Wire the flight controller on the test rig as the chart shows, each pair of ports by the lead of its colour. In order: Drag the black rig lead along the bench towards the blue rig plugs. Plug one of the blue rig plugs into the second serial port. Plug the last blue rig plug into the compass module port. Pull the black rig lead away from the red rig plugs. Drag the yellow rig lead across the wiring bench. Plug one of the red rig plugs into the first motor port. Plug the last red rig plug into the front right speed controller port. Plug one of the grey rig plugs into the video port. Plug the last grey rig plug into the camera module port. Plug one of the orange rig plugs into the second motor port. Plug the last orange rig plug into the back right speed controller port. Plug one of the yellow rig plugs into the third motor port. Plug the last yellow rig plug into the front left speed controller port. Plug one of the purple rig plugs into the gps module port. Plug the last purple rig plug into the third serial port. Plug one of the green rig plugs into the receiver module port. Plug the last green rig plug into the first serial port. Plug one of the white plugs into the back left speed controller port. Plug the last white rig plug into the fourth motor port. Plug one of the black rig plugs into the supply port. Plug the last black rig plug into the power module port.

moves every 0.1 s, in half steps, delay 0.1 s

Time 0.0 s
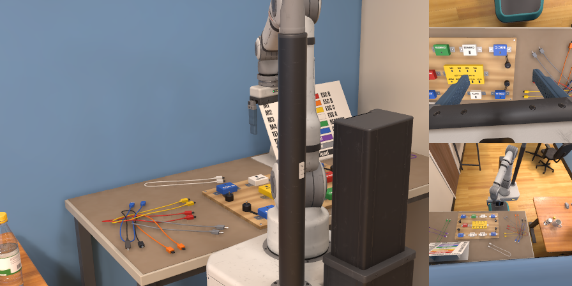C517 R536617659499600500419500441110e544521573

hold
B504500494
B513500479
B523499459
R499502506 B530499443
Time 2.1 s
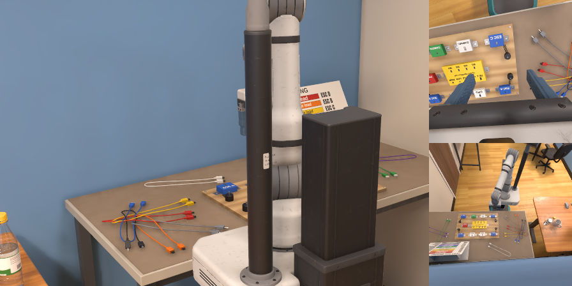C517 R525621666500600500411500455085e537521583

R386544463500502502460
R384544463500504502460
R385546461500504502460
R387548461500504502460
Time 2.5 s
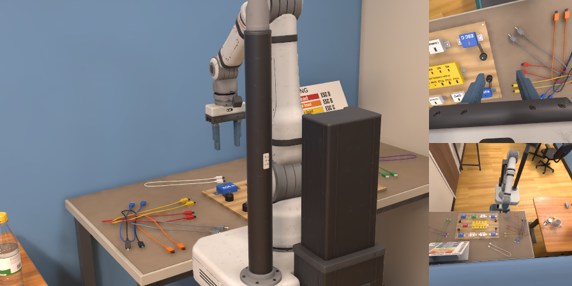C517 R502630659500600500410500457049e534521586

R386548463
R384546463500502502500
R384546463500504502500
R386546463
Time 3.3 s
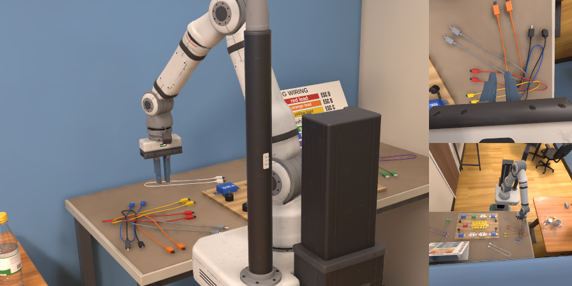C517 R455650643500600500408500461014e511527600

R386552465500502502500
R394556467500502502500
R415566474500502502500
R438572482
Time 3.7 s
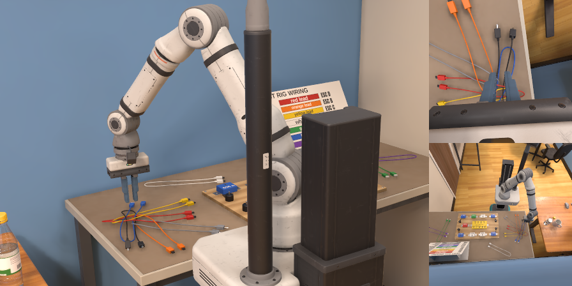C517 R433661636501600500407501463014e493535603

R465570490500502502500
R485560495
R496536499
R500514500
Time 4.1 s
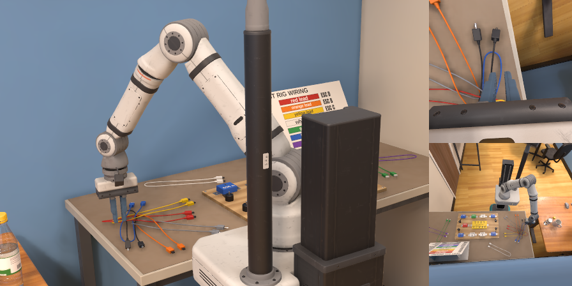C517 R427675634501600500407500464014e481543606

hold
hold
R501520492
R502542486
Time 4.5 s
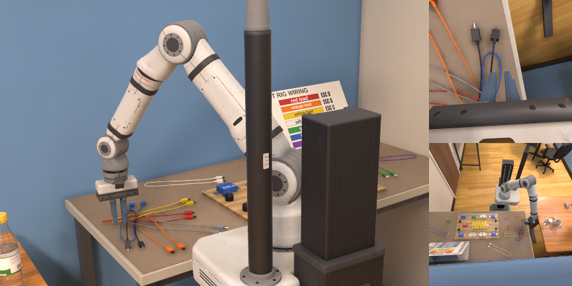C517 R427676634500600500407500464014e480544607

R502554488
R501548496
R500534500
R500522500
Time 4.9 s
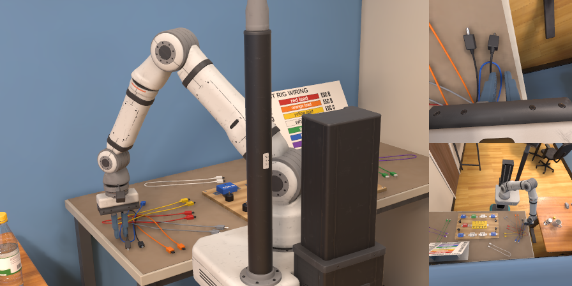C517 R427686632500600500407500464014e475549608

R500510500
hold
hold
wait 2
R500504500500498502497
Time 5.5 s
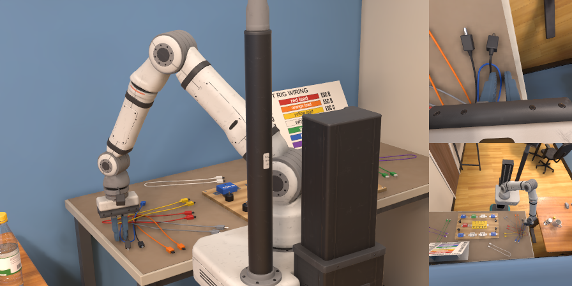C517 R427687632500600500407500464014e474550609

hold
hold
R500504502500500500497
hold
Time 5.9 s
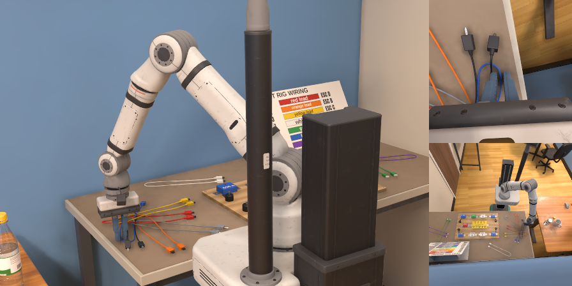C517 R427687632500600500407500463011e474550609

R498504500500502500497
hold
R498504500502500502500
hold
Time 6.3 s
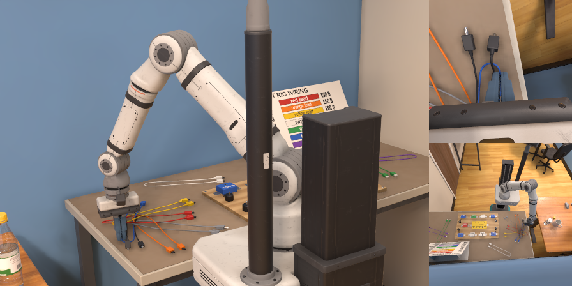C517 R427687632501600500407500464003e474550609

hold
R498504500500500500507
hold
hold
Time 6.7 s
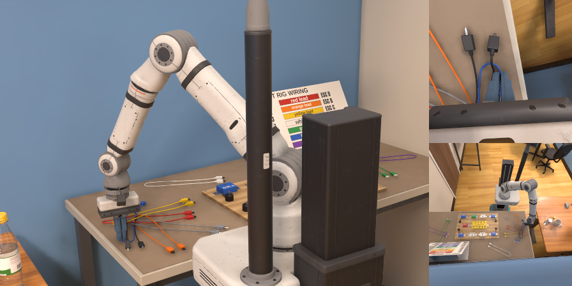C517 R427687632500600500407500464003e474550609

R498494502
R500480502
R499460506
R500442510
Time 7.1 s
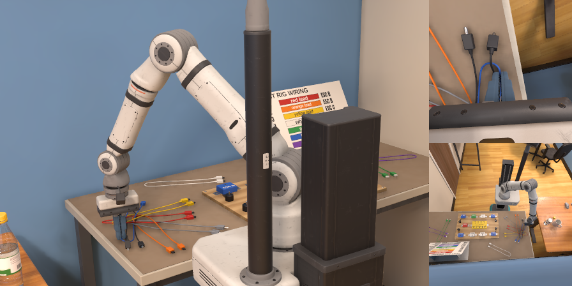C517 R427686632500600500407500464003e475549608

R497422518
R496406524
R495394532
R494388538
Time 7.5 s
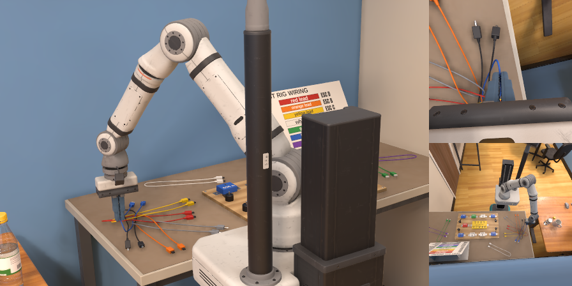C517 R426670635500600500407500464003e483542606

R493386541
R493384541
R494384539500502498500
R494382539
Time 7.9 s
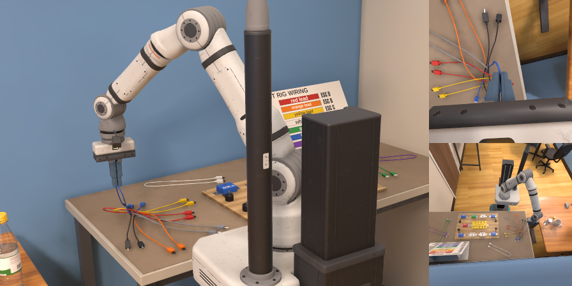C517 R425647644500600500407500464003e492535604

R493382541
R493384541
R494384538
R495384532
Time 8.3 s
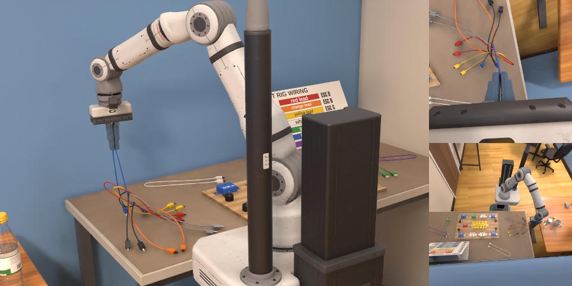C517 R423622652500600500407500464003e498533604

R496384526
R497388520
R498398512
R499408504
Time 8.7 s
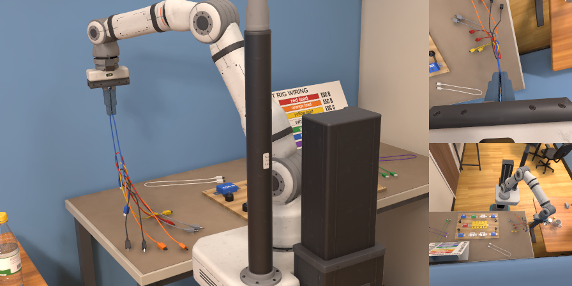C517 R422598658500600500407500464003e499532604

R500424502
R500442500
R500464500
R500476500
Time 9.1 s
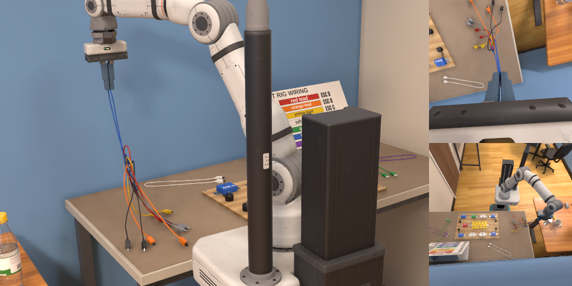C517 R422582659500600500407500464003e499532605

hold
hold
hold
hold
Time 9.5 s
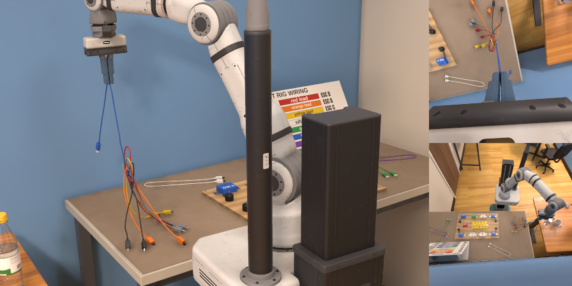C517 R422579659500600500407500464003e498533605

hold
hold
hold
hold
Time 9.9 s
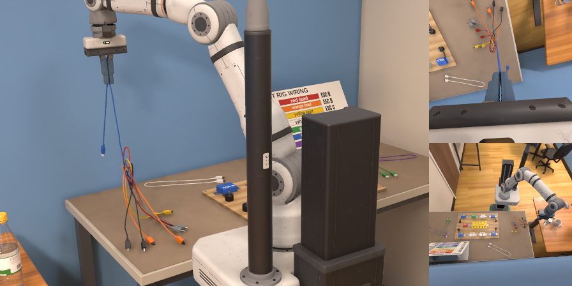C517 R422579659500600500407500464003e498533605

hold
hold
hold
hold
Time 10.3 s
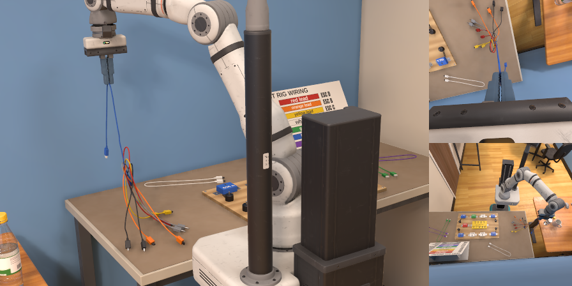C517 R422579659500600500407500464003e498533605

hold
hold
hold
hold
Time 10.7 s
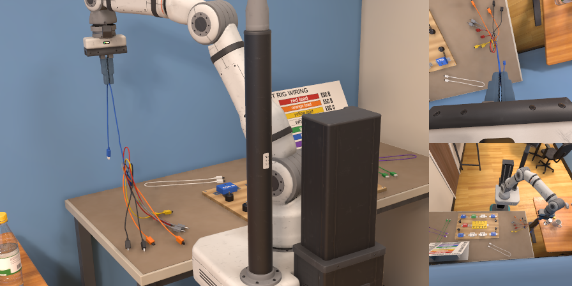C517 R422579659500600500407500464003e498533605

hold
hold
hold
hold
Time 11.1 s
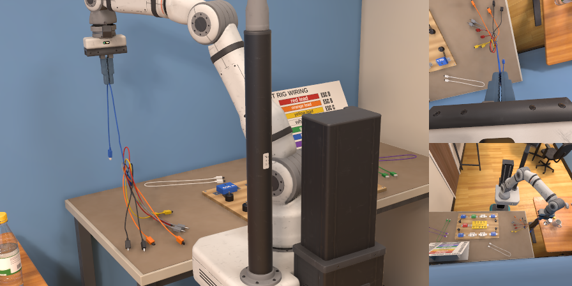C517 R422579659500600500407500464003e498533605

hold
hold
hold
hold
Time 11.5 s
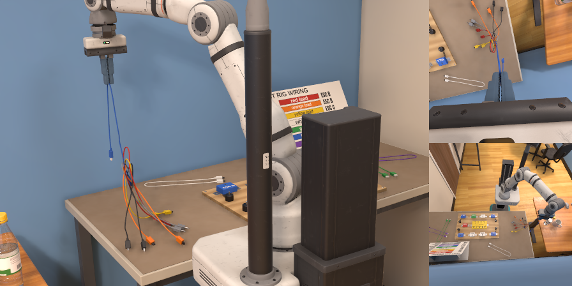C517 R422579659500600500407500464003e498533605

hold
hold
hold
hold
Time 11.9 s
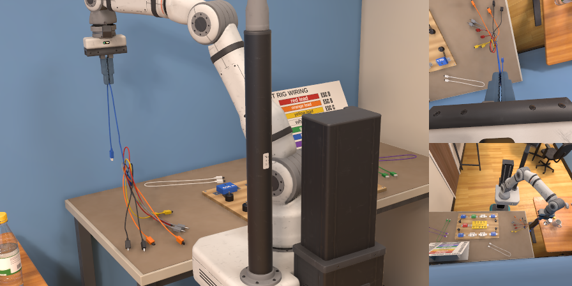C517 R422579659500600500407500464003e498533605

hold
hold
hold
R506464503
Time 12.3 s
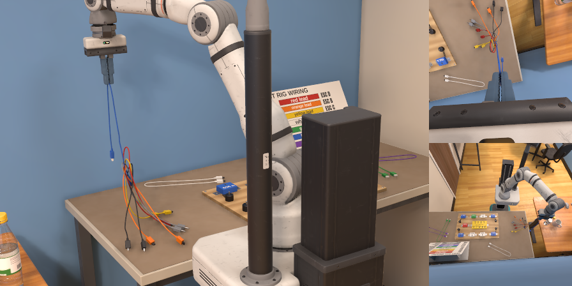C517 R422579659500600500407500464003e498533605

R509440506
R511476508
R509524510
R506498511
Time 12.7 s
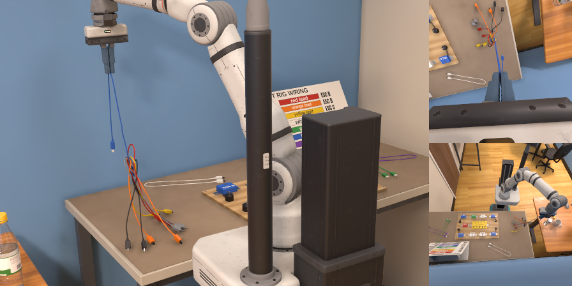C517 R424573660500600500407500464003e498533606

R506446511
R508472511
R508526513
R506504513
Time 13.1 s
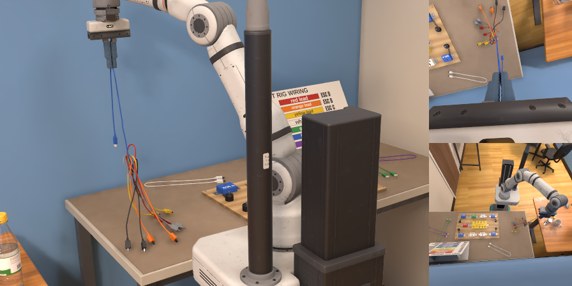C517 R425569662500600501407500464003e498534607

R506450513
R508472511
R508526511
R506502511
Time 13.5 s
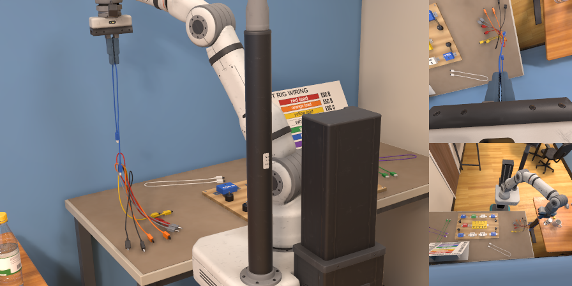C517 R426567665500600500407500464003e497535609

R506448511
R506474513
R506530513
R502512511
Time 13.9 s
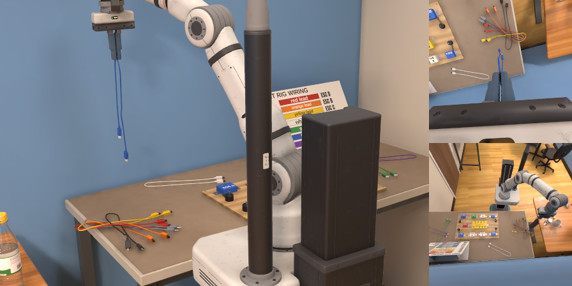C517 R428564667500600501407500464003e496536611

R499460506
R497454506
R497482506
hold
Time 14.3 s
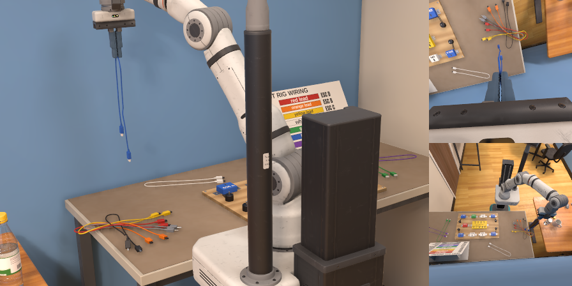C517 R428562669500600501407500464003e495537613

R500498500
hold
hold
hold
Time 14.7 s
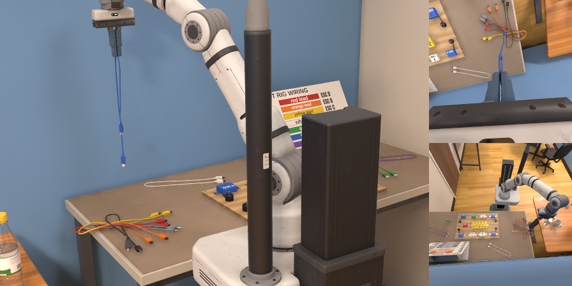C517 R428562670500600500407500464003e494538614

hold
hold
hold
hold
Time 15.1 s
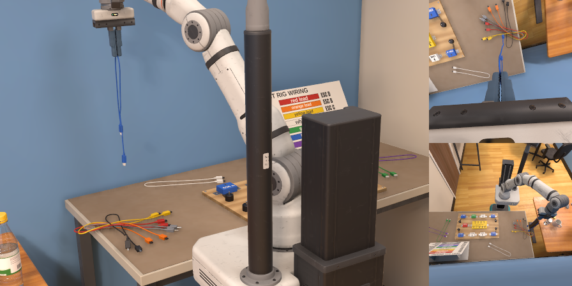C517 R428562670500600500407500464003e494538614

hold
hold
hold
hold
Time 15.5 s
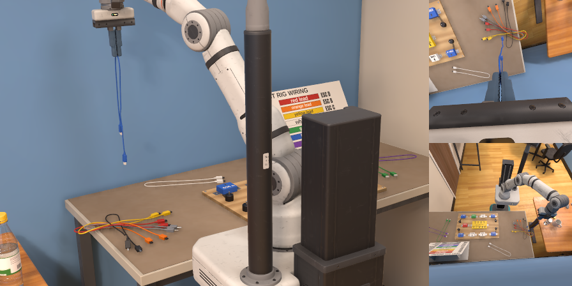C517 R428562670500600500407500464003e494538614

hold
hold
hold
hold
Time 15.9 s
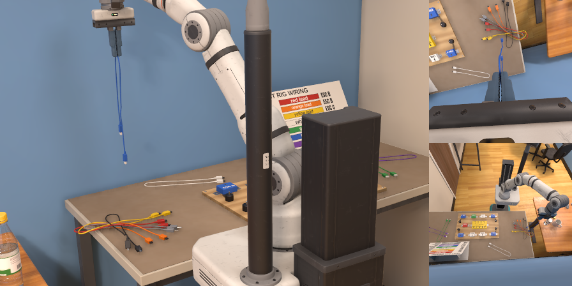C517 R428562670500600500407500464003e494538614

hold
hold
hold
hold
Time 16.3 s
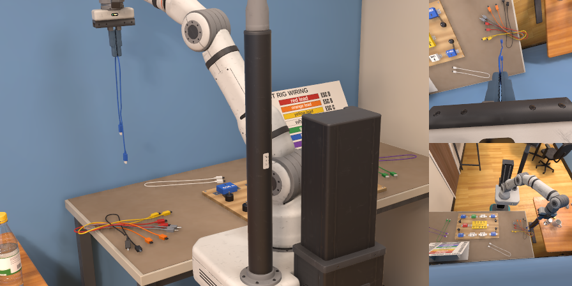C517 R428562670500600500407500464003e494538614

hold
hold
hold
hold
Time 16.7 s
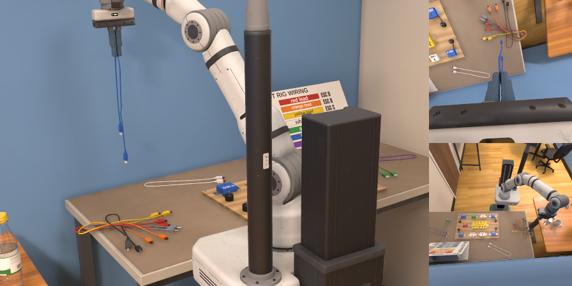C517 R428562670500600500407500464003e494538614

hold
hold
hold
hold
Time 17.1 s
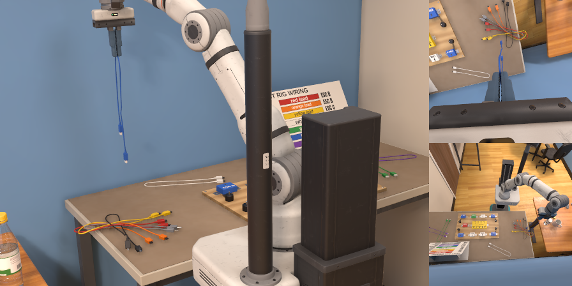C517 R428562670500600500407500464003e494538614

hold
R526506516
R555516535500502500500
R582530554500508502500
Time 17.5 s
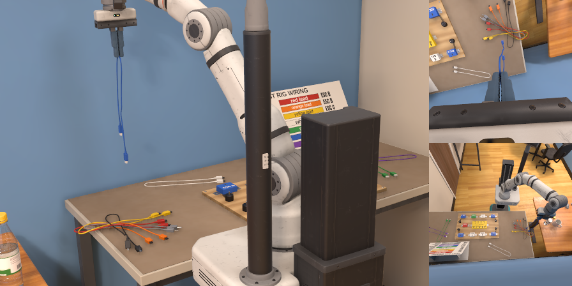C517 R430563672500600500407500464003e495537614

R594542560500514500500
R599550563500518500500
R599554565500520500500
R599556565500520500500
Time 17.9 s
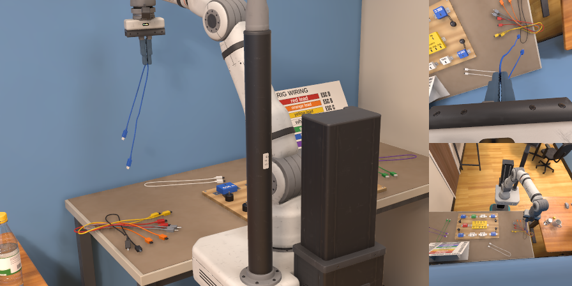C517 R450572684499600500404499474003e507532613

R597560562500520498500
R592568559500522498500
R584578554500522500500
R568586543502518500500
